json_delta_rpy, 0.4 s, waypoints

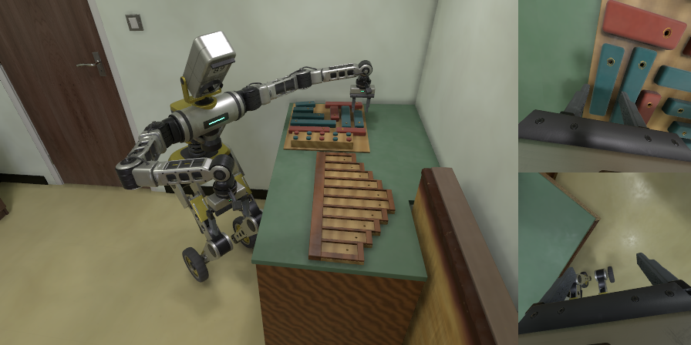R 502 -229 898, 0 0 -100, 0 -100 0, 110. L 281 721 862, 0 -1 -100, -77 -64 1, 54. Base. Camera 1179 -609 1652, -64 48 -60, 64 77 -7

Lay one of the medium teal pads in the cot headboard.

{"left": {"position": {"x": -4.2, "y": 5.9, "z": -50.3}, "rotation": {"roll": 0.5, "pitch": 0.0, "yaw": 0.1}}}
